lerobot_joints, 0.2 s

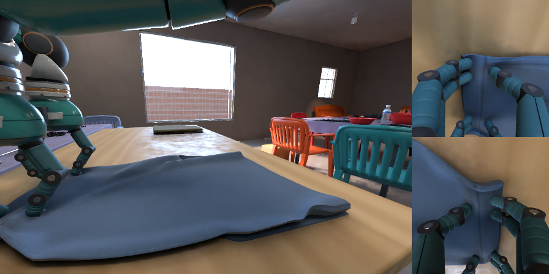R joints 129 1 -85 70 98 -79 -12, 365 239 21, -1 3 -100, -31 95 3, 26, tips 0 -21 146, 12 22 146, -12 21 147. L joints 125 83 -105 111 -81 70 -21, 489 282 20, 0 2 -100, 31 -95 -2, 24, tips 0 21 145, 12 -20 147, -12 -20 147. Torso joints 355. Base. Head -3 11. Camera 184 -5 151, 98 -5 -20, -5 -100 0
{"right_j1.pos": 129.3, "right_j2.pos": 1.1, "right_j3.pos": -84.6, "right_j4.pos": 70.4, "right_j5.pos": 98.3, "right_j6.pos": -79.0, "right_j7.pos": -12.1, "right_grip.pos": 20, "right_thumb_x.pos": 0.0, "right_thumb_y.pos": -21.1, "right_thumb_z.pos": 145.5, "right_index_x.pos": 11.5, "right_index_y.pos": 21.9, "right_index_z.pos": 146.4, "right_middle_x.pos": -11.5, "right_middle_y.pos": 21.4, "right_middle_z.pos": 146.6, "left_j1.pos": 124.9, "left_j2.pos": 82.5, "left_j3.pos": -104.9, "left_j4.pos": 111.1, "left_j5.pos": -81.4, "left_j6.pos": 70.1, "left_j7.pos": -20.7, "left_grip.pos": 19, "left_thumb_x.pos": 0.0, "left_thumb_y.pos": 20.8, "left_thumb_z.pos": 145.2, "left_index_x.pos": 11.5, "left_index_y.pos": -20.0, "left_index_z.pos": 146.9, "left_middle_x.pos": -11.5, "left_middle_y.pos": -20.4, "left_middle_z.pos": 146.7, "t1.pos": 355.5, "forward.pos": 0.0, "left.pos": 0.0, "turn_left.pos": 0.0, "pan.pos": -2.9, "tilt.pos": 11.5}

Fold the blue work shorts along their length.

{"right_j1.pos": 129.0, "right_j2.pos": 1.4, "right_j3.pos": -84.9, "right_j4.pos": 70.7, "right_j5.pos": 98.1, "right_j6.pos": -79.1, "right_j7.pos": -12.2, "right_grip.pos": 6, "right_thumb_x.pos": 0.0, "right_thumb_y.pos": -16.1, "right_thumb_z.pos": 145.5, "right_index_x.pos": 11.5, "right_index_y.pos": 17.1, "right_index_z.pos": 146.4, "right_middle_x.pos": -11.5, "right_middle_y.pos": 16.4, "right_middle_z.pos": 146.6, "left_j1.pos": 124.6, "left_j2.pos": 81.8, "left_j3.pos": -104.9, "left_j4.pos": 110.6, "left_j5.pos": -81.5, "left_j6.pos": 70.1, "left_j7.pos": -20.4, "left_grip.pos": 4, "left_thumb_x.pos": 0.0, "left_thumb_y.pos": 16.8, "left_thumb_z.pos": 145.7, "left_index_x.pos": 11.5, "left_index_y.pos": -14.3, "left_index_z.pos": 146.9, "left_middle_x.pos": -11.5, "left_middle_y.pos": -15.5, "left_middle_z.pos": 146.8, "t1.pos": 355.2, "forward.pos": 0.0, "left.pos": -0.1, "turn_left.pos": 0.0, "pan.pos": -2.9, "tilt.pos": 11.5}
